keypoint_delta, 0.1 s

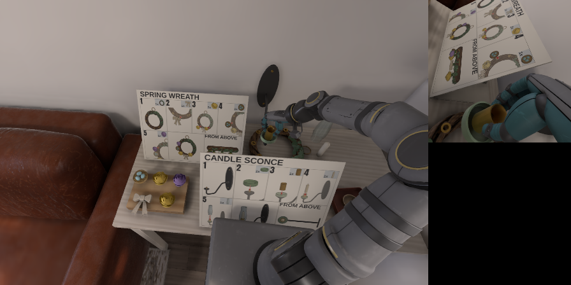R 203 584 463, 0 100 -1, -73 1 68, 23, tips 12 20 105, 17 55 105, 3 55 105. Base. Camera 776, 0 82 58, 100 0 0

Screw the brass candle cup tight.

R500500501478500502521500497t503521494i500488496m500494498 B500500500
